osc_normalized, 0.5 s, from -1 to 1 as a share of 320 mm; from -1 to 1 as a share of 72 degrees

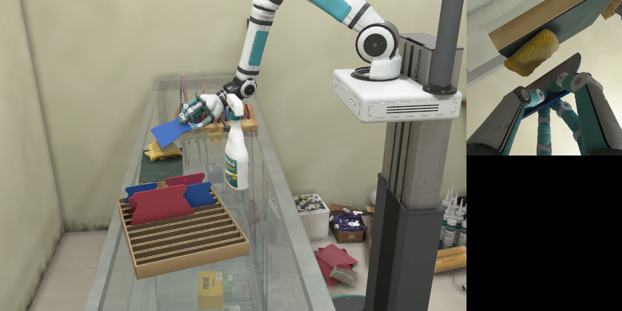R 670 -123 139, 86 28 -42, 39 15 91, 0, tips 0 -7 146, 24 -8 145, 6 7 143, -5 7 143, -25 -8 145. Base. Camera 591 1444 696, -5 -92 -40, -100 7 -2

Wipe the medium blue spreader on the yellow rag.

[-0.002, -0.002, -0.003, 0.010, -0.001, -0.002, 1.00, 0.000, 0.000, 0.000, 0.000, 0.000, 0.000, 0.000, 0.000, 0.000, 0.000, 0.000, 0.000, 0.000, 0.000, 0.000, 0.000, 0.000, 0.000]
